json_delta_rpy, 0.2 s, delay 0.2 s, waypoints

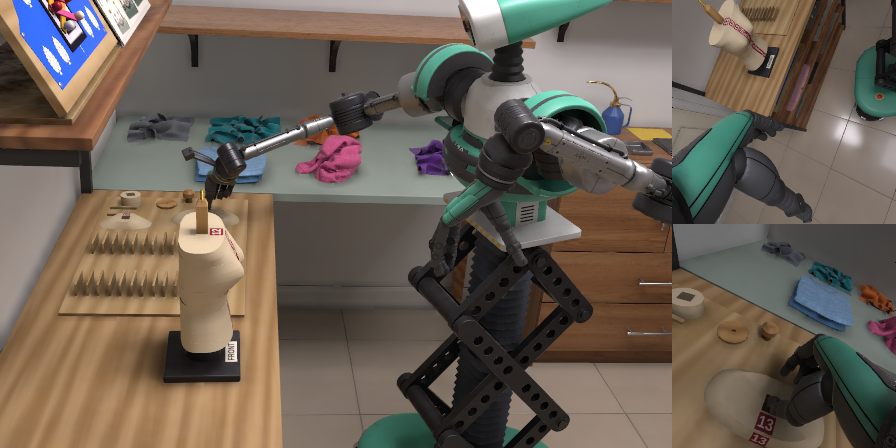R 542 -525 40, 24 -14 -96, -26 -96 8, 18, tips 16 24 124, 15 70 125, 7 44 74, -10 40 66, -22 39 59. L 338 494 362, -23 27 -93, -60 72 36, 96, tips 15 12 123, 21 -106 124, 4 -106 125, -13 -107 122, -28 -104 102. Base. Camera 950 1456 910, -33 -85 -41, -94 34 6

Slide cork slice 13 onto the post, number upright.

{"right": {"position": {"x": -0.8, "y": 0.4, "z": -10.3}, "rotation": {"roll": -0.3, "pitch": -0.2, "yaw": 0.4}, "grip": 0.18, "thumb": {"thumb_x": -0.1, "thumb_y": -0.5, "thumb_z": 0.0}, "index": {"index_x": -0.3, "index_y": 0.0, "index_z": -0.1}, "middle": {"middle_x": 0.0, "middle_y": -0.2, "middle_z": -0.4}, "ring": {"ring_x": 0.0, "ring_y": 0.0, "ring_z": 0.1}, "little": {"little_x": 0.6, "little_y": 0.7, "little_z": -0.8}}, "left": {"position": {"x": -0.1, "y": 0.2, "z": 0.0}}, "base": {"forward": -0.3, "left": 0.1, "turn_left": 0.0}}
